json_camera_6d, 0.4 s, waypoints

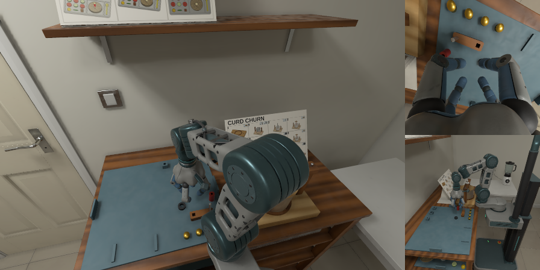R -45 211 683, 1 79 61, -98 -11 16, 45, tips 0 -32 157, 32 0 157, 0 32 158, -32 0 157. Base. Head -13 38. Camera 709, 0 -79 -62
{"arm": {"position": [-0.045, 0.211, 0.683], "rotation": [-0.195, 0.605, -0.772, -0.981, -0.109, 0.162], "gripper": 0.045, "thumb": [0.000, -0.032, 0.157], "index": [0.032, 0.000, 0.157], "middle": [0.000, 0.032, 0.158], "ring": [-0.032, 0.000, 0.157]}, "base": [0.000, 0.000, 0.000], "head": [-0.229, 0.664]}

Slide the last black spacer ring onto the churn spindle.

{"arm": {"position": [-0.085, 0.253, 0.715], "rotation": [-0.195, 0.604, -0.773, -0.981, -0.122, 0.152], "gripper": 0.045, "thumb": [0.000, -0.032, 0.157], "index": [0.032, 0.000, 0.158], "middle": [0.000, 0.032, 0.158], "ring": [-0.032, 0.000, 0.157]}, "base": [0.000, 0.000, -0.001], "head": [-0.226, 0.663]}
